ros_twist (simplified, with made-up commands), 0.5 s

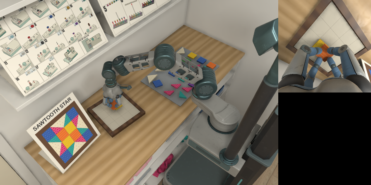R 612 256 70, -1 0 -100, 13 99 0, 29, tips 0 -24 158, 24 0 158, 0 25 158, -24 0 158. Base. Camera -102 852 1229, 43 -49 -76, -76 -65 -1

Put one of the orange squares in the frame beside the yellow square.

twist: {linear: {x: 0.013, y: 0.054, z: -0.004}, angular: {x: 0.00, y: 0.00, z: -0.02}}
gripper: {position: 0.014}
thumb: {thumb_x: 0.000, thumb_y: 0.000, thumb_z: 0.000}
index: {index_x: 0.000, index_y: 0.000, index_z: 0.000}
middle: {middle_x: 0.000, middle_y: 0.000, middle_z: 0.000}
ring: {ring_x: 0.000, ring_y: 0.000, ring_z: 0.000}
cmd_vel: {linear: {x: 0.000, y: 0.000}, angular: {z: 0.000}}
